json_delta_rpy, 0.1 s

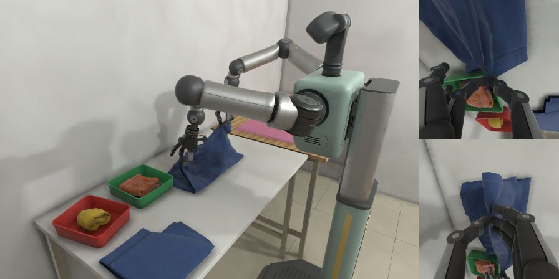R 602 -144 207, 23 0 -97, -97 0 -23, 0, tips 0 -8 144, 23 15 148, 0 10 146, -23 12 148. L 577 217 130, 24 12 -96, -90 40 -18, 0, tips 0 7 146, 23 -78 145, 0 -10 148, -23 -78 145. Base. Camera -181 1097 764, 52 -75 -41, -82 -57 0

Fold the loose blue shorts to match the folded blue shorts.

{"right": {"position": {"x": 8.9, "y": 0.7, "z": -6.8}, "rotation": {"roll": 0.2, "pitch": -0.8, "yaw": 0.0}}, "left": {"position": {"x": 7.6, "y": 0.0, "z": -6.3}, "rotation": {"roll": 0.3, "pitch": -0.6, "yaw": 0.4}}}
